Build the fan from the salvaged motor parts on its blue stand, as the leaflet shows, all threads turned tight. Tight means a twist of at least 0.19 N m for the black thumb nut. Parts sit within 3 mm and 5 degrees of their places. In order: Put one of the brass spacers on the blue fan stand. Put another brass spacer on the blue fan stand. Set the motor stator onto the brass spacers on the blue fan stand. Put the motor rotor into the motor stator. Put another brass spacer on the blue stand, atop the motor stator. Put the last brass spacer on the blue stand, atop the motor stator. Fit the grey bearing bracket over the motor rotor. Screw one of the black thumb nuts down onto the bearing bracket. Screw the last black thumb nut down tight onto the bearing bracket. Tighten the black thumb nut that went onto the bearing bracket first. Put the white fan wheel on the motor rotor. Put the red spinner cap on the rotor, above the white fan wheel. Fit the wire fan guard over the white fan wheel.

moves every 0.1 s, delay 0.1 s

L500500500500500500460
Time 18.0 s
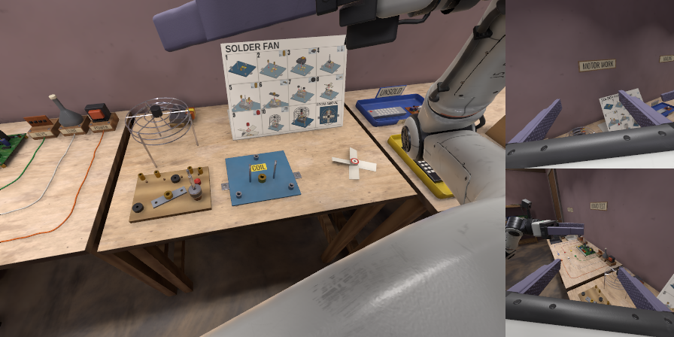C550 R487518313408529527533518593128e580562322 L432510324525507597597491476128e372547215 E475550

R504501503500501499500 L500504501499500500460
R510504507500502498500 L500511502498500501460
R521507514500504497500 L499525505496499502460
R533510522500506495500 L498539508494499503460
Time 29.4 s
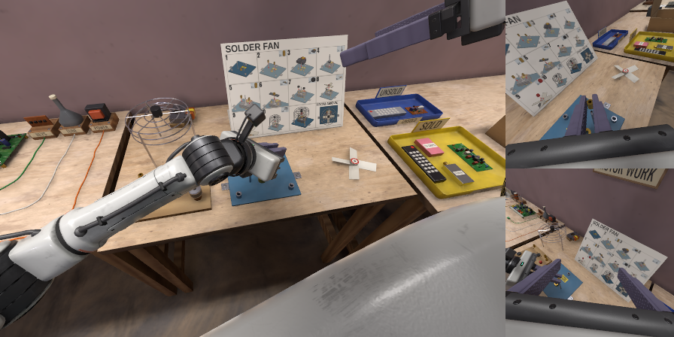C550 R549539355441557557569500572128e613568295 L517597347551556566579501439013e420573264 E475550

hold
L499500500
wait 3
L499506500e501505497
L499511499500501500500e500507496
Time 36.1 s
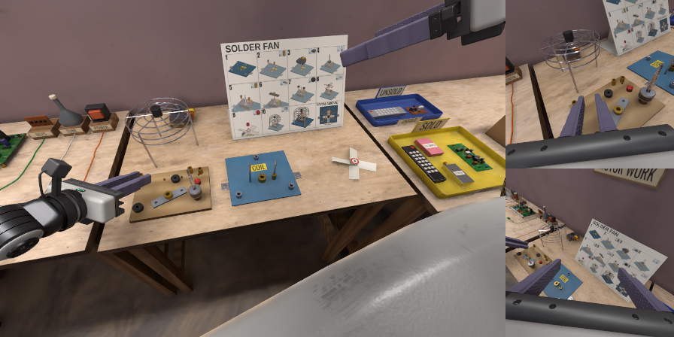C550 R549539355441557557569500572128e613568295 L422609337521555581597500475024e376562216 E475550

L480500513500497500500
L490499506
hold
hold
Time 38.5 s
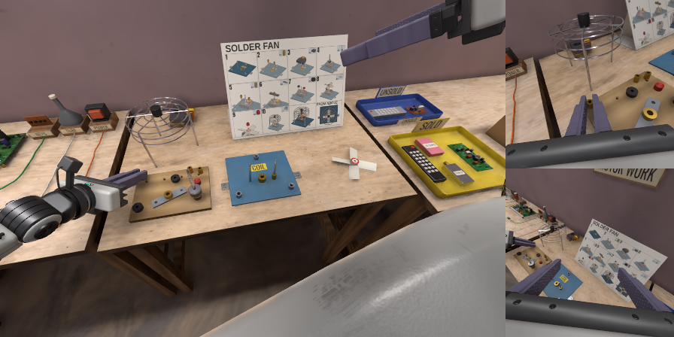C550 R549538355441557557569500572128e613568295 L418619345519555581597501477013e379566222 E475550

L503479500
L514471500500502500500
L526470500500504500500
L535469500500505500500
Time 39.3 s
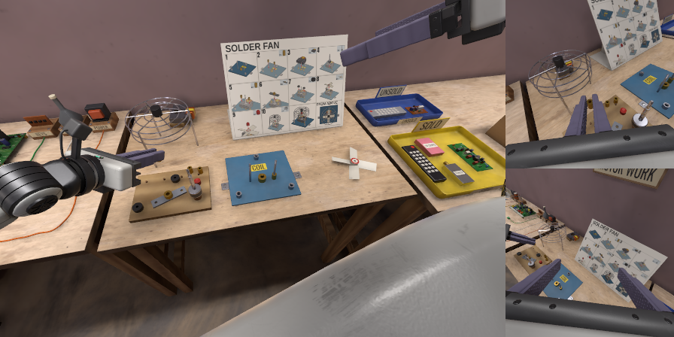C550 R549538355441557557569500572128e613568295 L443596345528555579594501466013e380560231 E475550

L551488499500507500500
L552494499500506500500
L552498498500506499500
L552500498500506499500e522511524
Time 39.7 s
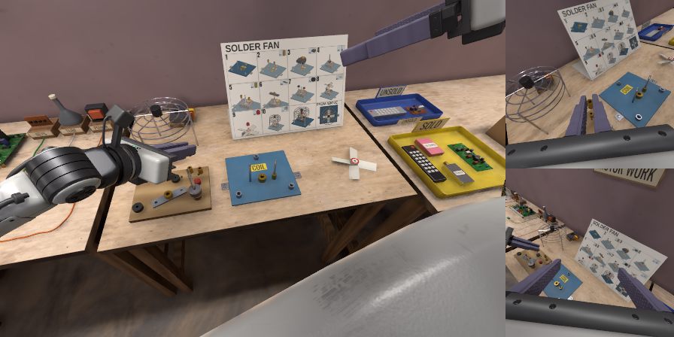C550 R549538355441557557569500572128e613567295 L463593344534555576591501459013e385561240 E475550

L552501499500506500500e525511525
L552500499500506500500
L551500498500506500500
L544500499501505500500
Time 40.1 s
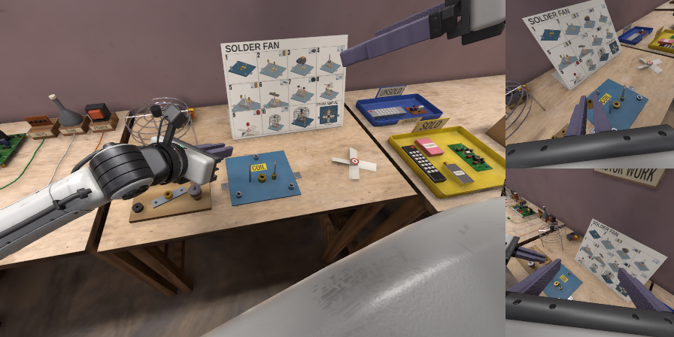C550 R549538355441557557569500572128e613568295 L485593344541555572587500450013e395565251 E475550

L535503499501504500500
L521508499500502500500
L508510499
L501507499
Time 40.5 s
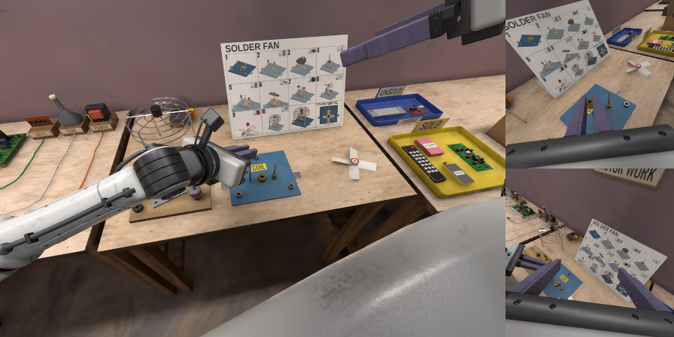C550 R549538355441557557569500572128e613568295 L498595344544555571585501447013e404567258 E475550

L500503500
hold
L500500500
L500501500
L500505500
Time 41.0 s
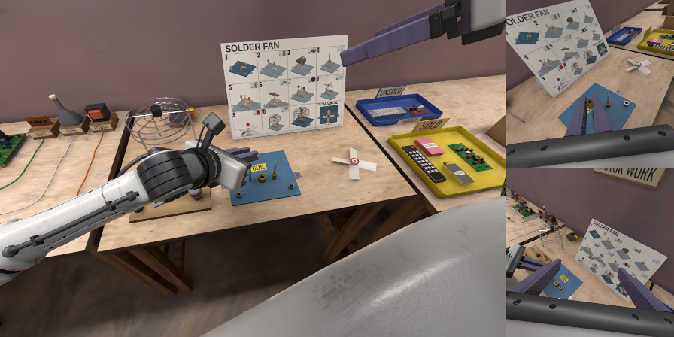C550 R549538355441557557569500572128e613568295 L498597344544555571585501447013e405568257 E475550

L500510500
L500511500
L499509500
L499508500
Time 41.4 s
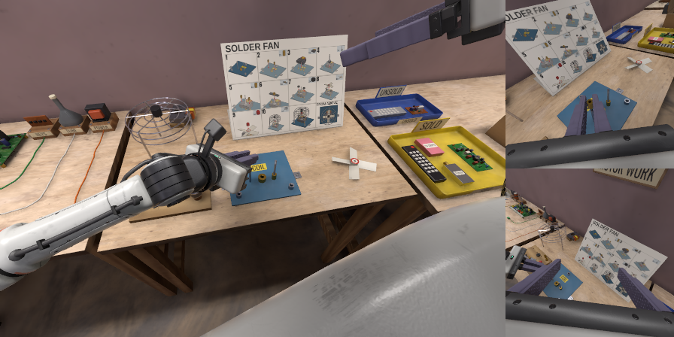C550 R549538355441557557569500572128e613568295 L498600344544555571584501447013e405570257 E475550

L500508500499501500500
L500509500
L500509500500500500500
L500506500
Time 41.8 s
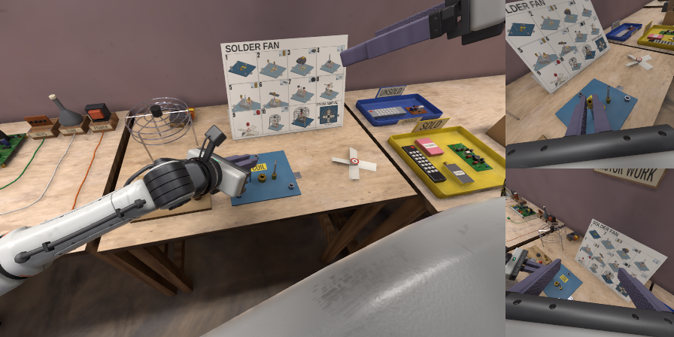C550 R549538355441557557569500572128e613568295 L498604344545556570584500446013e405571256 E475550

hold
hold
L500507500e502507497
L500514500
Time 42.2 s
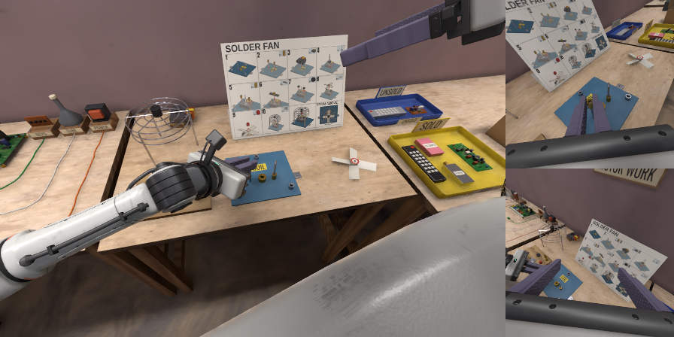C550 R549538355441557557569500572128e613568295 L498605344545555570584501446013e405573255 E475550

L500520500
L500524500
L500524500
L500521500
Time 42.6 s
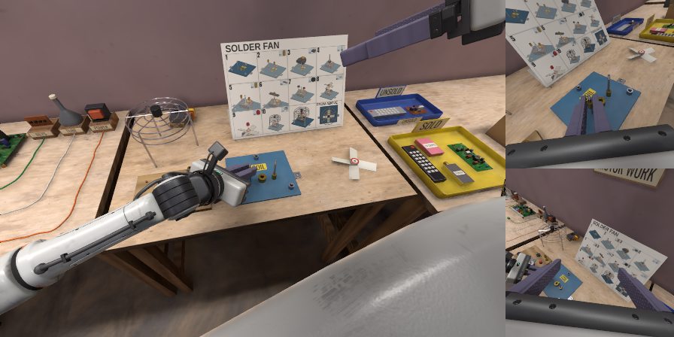C550 R549538355441557557569500572128e613568295 L498613344545555570584500446013e407576253 E475550

L500516500
L500511500
L500505500
hold
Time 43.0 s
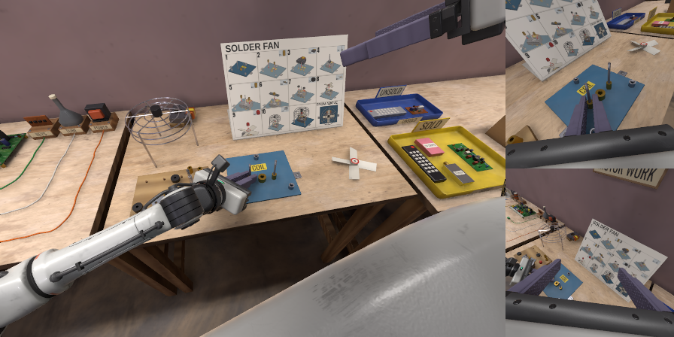C550 R549538355441557557569500572128e613568295 L498621344545555570584500446013e408580252 E475550

hold
L500501499500500500511
hold
hold
hold
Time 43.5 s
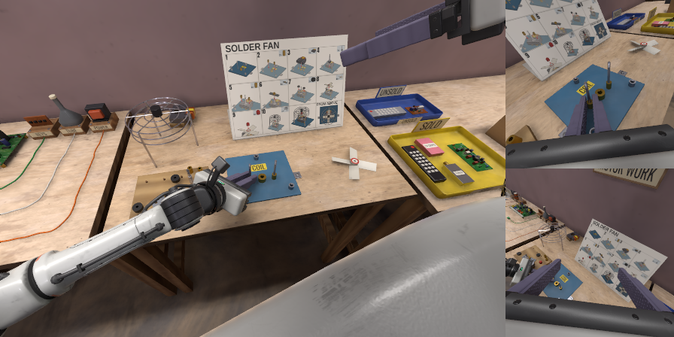C550 R549538355441557557569500572128e613568295 L498621344545555570584501446024e408580251 E475550

hold
hold
L497492496
L494484491
L490480485
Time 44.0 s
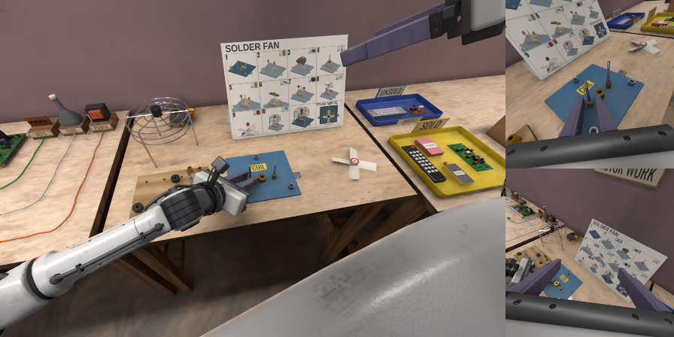C550 R549538355441557557569500572128e613568295 L498619342545555570584501446024e406579251 E475550

L486481479
L482481471499500500500e477494482
L479480465e474493477
L478480463499500501500e473490476
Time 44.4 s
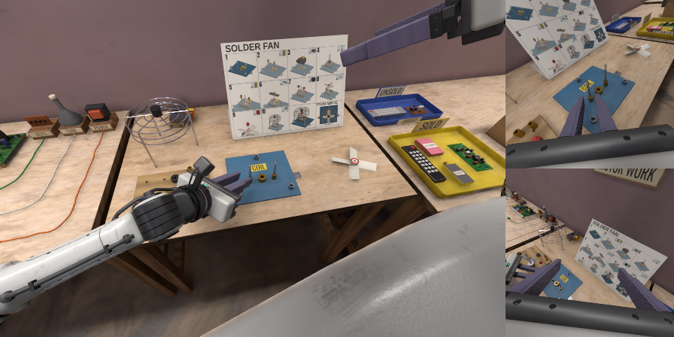C550 R549538355441557557569500572128e613568295 L492611334545555570584500446024e399576246 E475550

L478480463
L478480462
L478480462499500500500
L479480464
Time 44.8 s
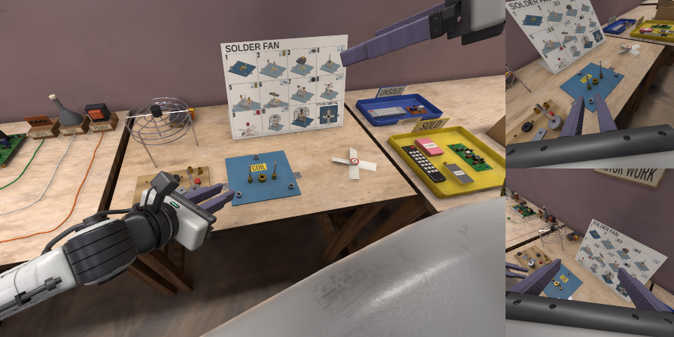C550 R549538355441557557569500572128e613568295 L482602317544556570584501446024e387572234 E475550

L481482468
L485487476
L491492485
L496496493
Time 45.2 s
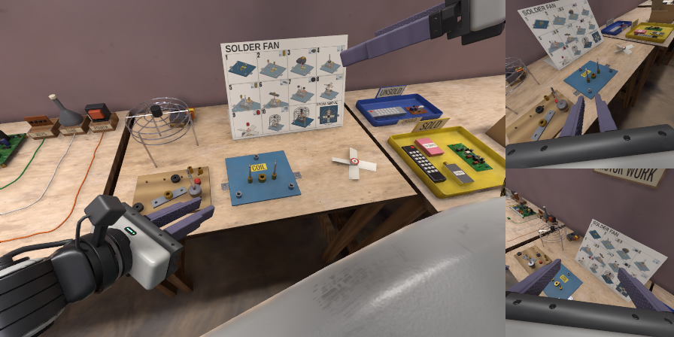C550 R549538355441557557569500572128e613568295 L474595303544557570584500446024e378565222 E475550

hold
hold
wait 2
R500499500
R500495500e500494500 L500495500e501496500
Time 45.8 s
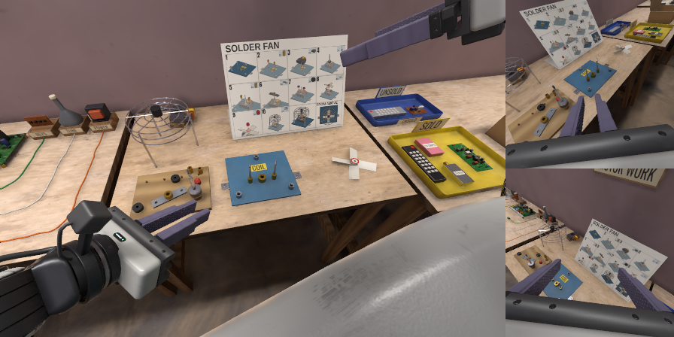C550 R549538355441557557569500572128e613568295 L473594301544557569584500446024e377563220 E475550

R500487500e500486500 L500487500e501488500
R500479500e501479500 L500480500e500480501
R500476500e502475501 L500476500e500477502
R500477500e502476501 L500476500499500500500e500478502
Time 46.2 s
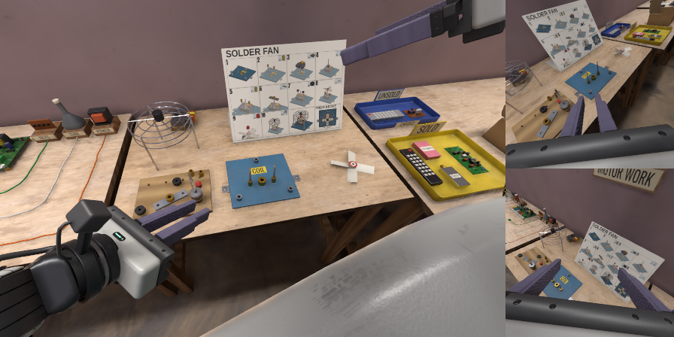C550 R549538355441557557569500572128e614567295 L473593302544557570584500446024e377563220 E475550

R500479500e500478501 L500479500e500480501
R500484500e498484500 L500485500e501482499
R500493500e497493499 L500493500e501489497
hold
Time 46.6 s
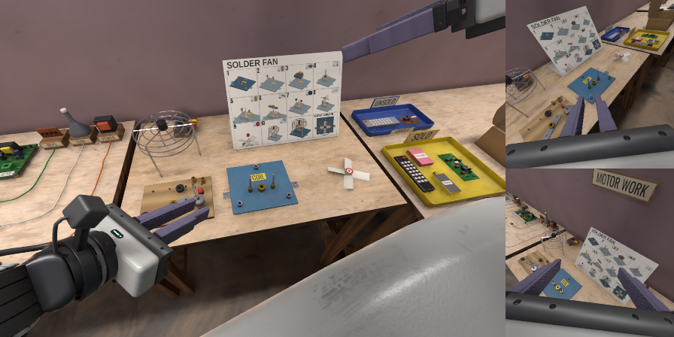C550 R549537355441557557569500572128e614566295 L473593302544557569584500446024e377563221 E475550

hold
hold
hold
L500499500
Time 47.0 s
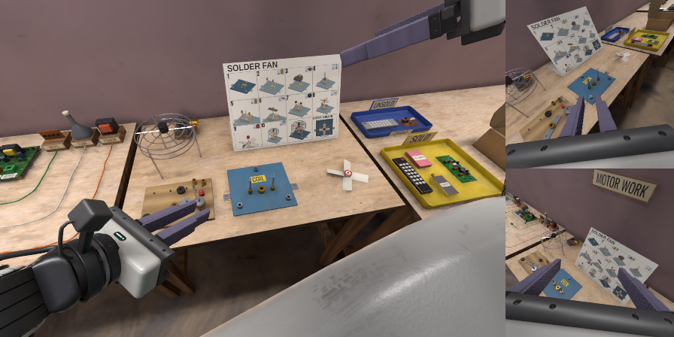C550 R549539355441557557569500572128e613568295 L473594301544557569584500446024e377564220 E475550

B502500506
B505500518
B509500532
R498500501 B512501545
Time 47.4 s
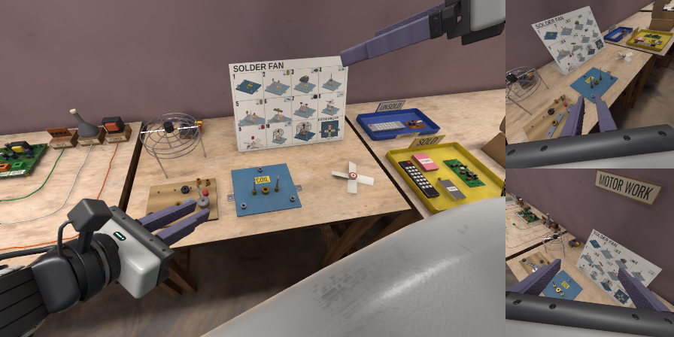C550 R549538355441557557569500572128e613568295 L473594302544557569584500446024e377563221 E475550

R498500501 L499500500 B515501555
B517501563
B519501570
R499500500 B520501574
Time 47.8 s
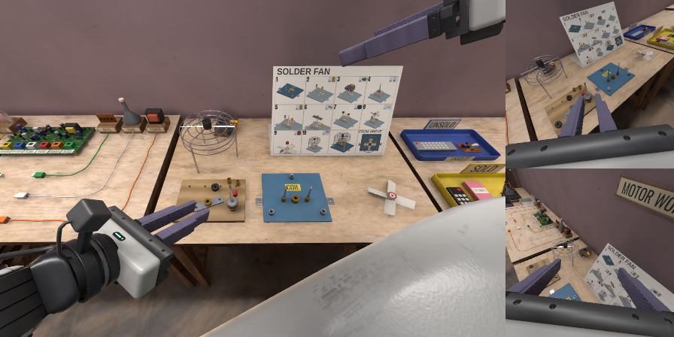C550 R549538355441557557569500572128e616567291 L473594301544557569584500446024e378563223 E475550

L499500500 B520501574
B519501572
B518501567
B517501560
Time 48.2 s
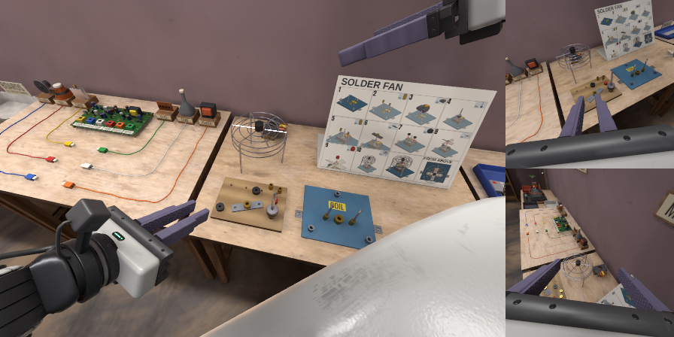C550 R549538355441557557569500572128e613567295 L473594301544557569584500446024e377563220 E475550

B514501550
R501500500 B511501539
R502499499 L501500500 B507500527
L501500500 B503500513
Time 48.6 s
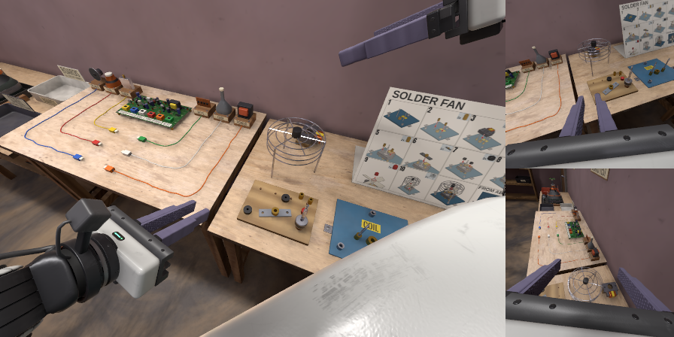C550 R549538355441557557569500572128e614567295 L473594301544557569584500446024e377563220 E475550

R502500499 L502500500
hold
hold
hold
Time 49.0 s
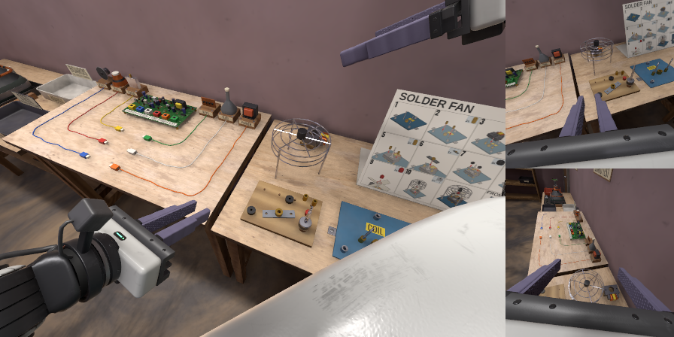C550 R549538355441557557569500572128e613568295 L473594302544557569584500446024e377563221 E475550

hold
E489501
E464502
E431504
E398505
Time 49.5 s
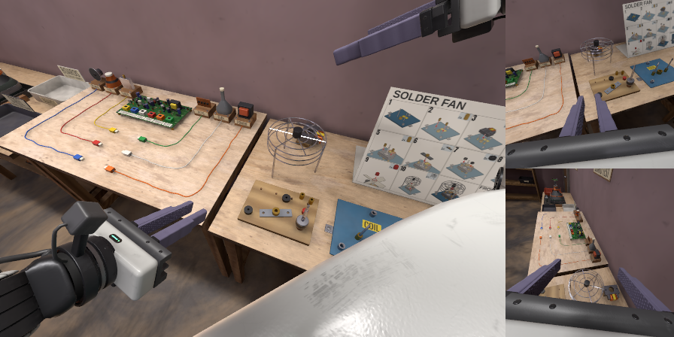C550 R543538357438557554566500575128e610568300 L470594300541557571587500450024e378563215 E472550

E376506
E366507
E373507
E393506
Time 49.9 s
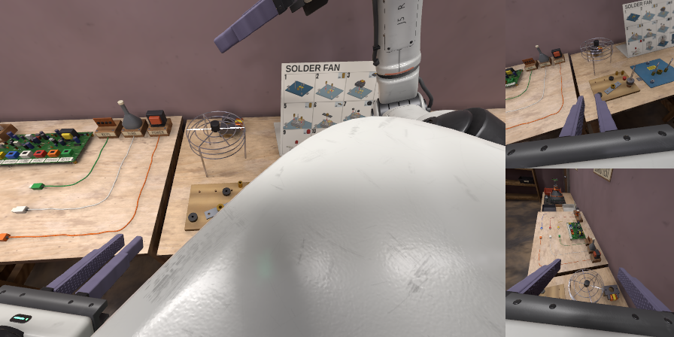C551 R480538364420557519523500597128e565567344 L441593279503557582600500496024e400563160 E445551

E426504
hold
hold
hold
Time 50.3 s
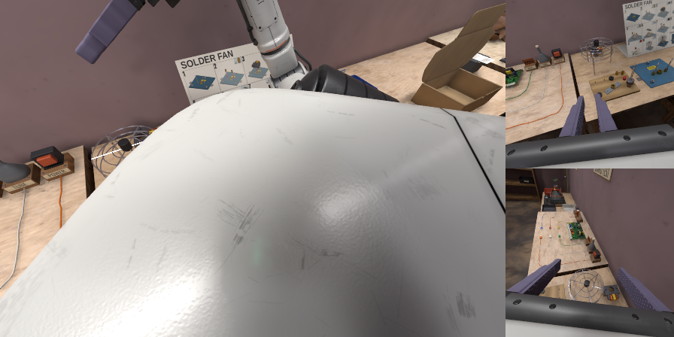C553 R431537346419557487484500599128e517567361 L428593253472557577594500535024e434563128 E422553

hold
hold
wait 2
E508499
E531497
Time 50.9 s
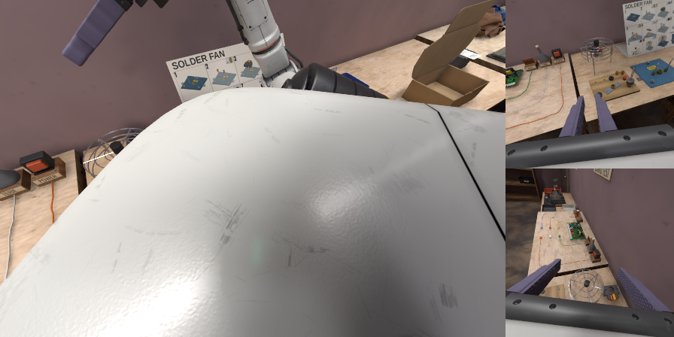C553 R430537346419557487484500599128e517567361 L428593253471557577594500535024e435563128 E422553

E564494
E597491
E619488
E627487
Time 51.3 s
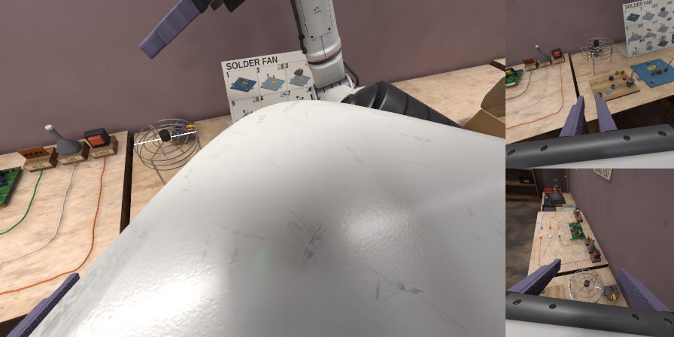C551 R465538360419557510512500599128e552567351 L436593272494557582600500508024e408563149 E438551

E619488
E595491
E560494
hold
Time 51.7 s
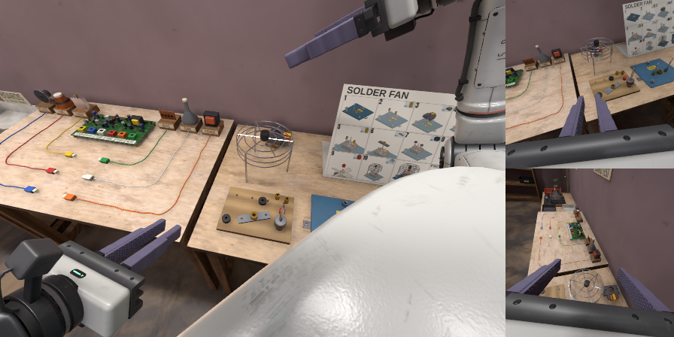C548 R529539361433557547557500582128e602568312 L463594296533557575592500460024e381564201 E466548

hold
hold
hold
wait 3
Re495503504
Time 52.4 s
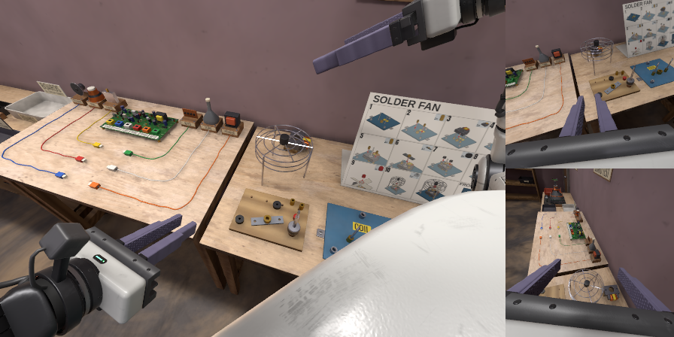C548 R538539359436557551562500578128e607568305 L467594298538557573589500454024e379564209 E470548

Re489506508
Re486507509
R501500506499502499476
R502501518498506497500e511484499
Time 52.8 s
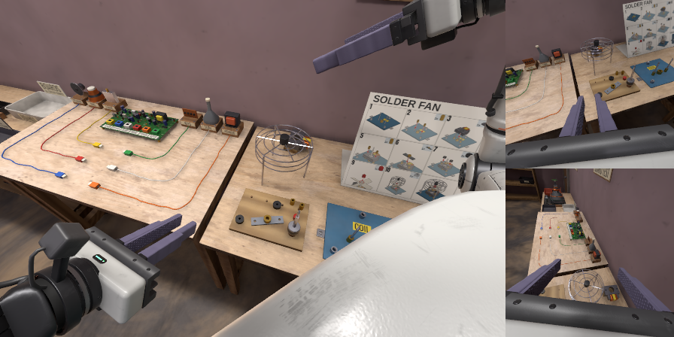C548 R538539359436557551562500578128e603570307 L467594298537557573589500454024e379564209 E470548

R503501532497510496500e519471498
R504501542495513495500e515462504
R504501545495514495500e512457505
R504501540496512496500e511458502
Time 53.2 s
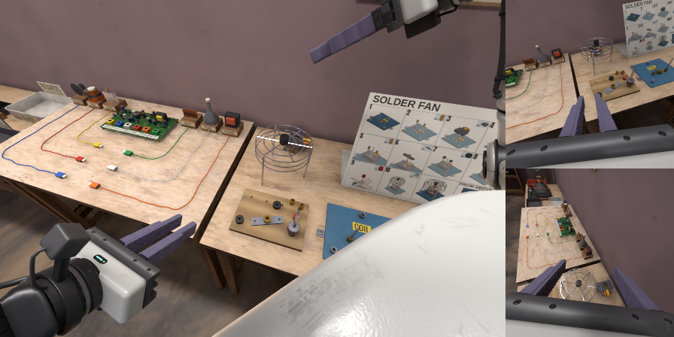C548 R539540371446564555572500569104e608559308 L467594298537557573589500454024e379564209 E470548

R505501534496511498500e498474509
R505503533496511498500e483492519
R502513534496512497500e476503522
R503524533495514496500
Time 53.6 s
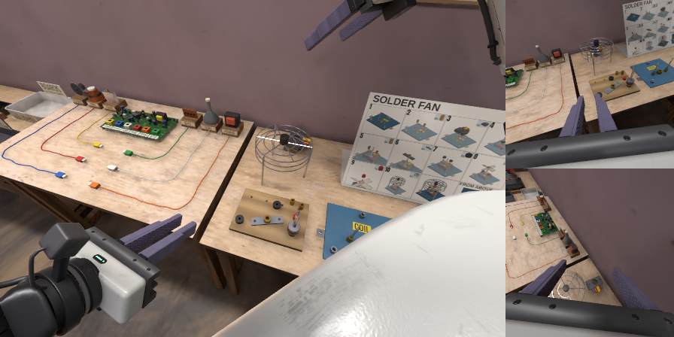C548 R541541389462571559584501554104e604548315 L467594298537557573589500454024e379564209 E470548

R504532526493515496500
R505536518492516496500
R504542513492517497500
R504546510492517498500
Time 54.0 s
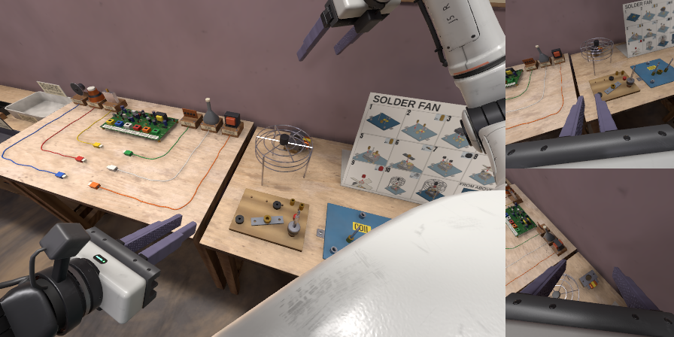C548 R543556399480580557594500533104e597551321 L467594298537557573589500454024e379564209 E470548

R504551509492517498500
R503553509492517498500
R503553508492516499500
R503552507491516500500
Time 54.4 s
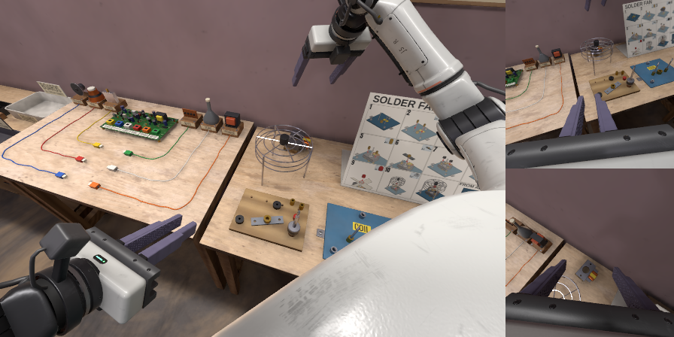C548 R544578403496587549600500508104e591557322 L467594298537557573589500454024e379564209 E470548

R502553507491516500500
R501553508491516500500
R502552508492517501500
R502551507492517502500
